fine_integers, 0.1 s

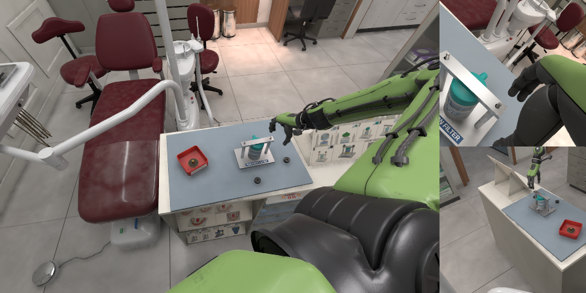R 414 -501 174, 0 4 -100, 100 -6 0, 64, tips 15 7 124, 23 86 126, 6 87 125, -10 40 66. Base. Camera 113 -39 786, 50 -30 -81, -52 -86 0
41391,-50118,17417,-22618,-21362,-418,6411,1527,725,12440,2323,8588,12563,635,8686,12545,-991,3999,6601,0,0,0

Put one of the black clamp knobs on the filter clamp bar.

38665,-52786,15977,-21476,-22858,-140,4330,1527,1933,12441,2323,7496,12563,635,7496,12545,-1038,3983,6532,2,0,-1
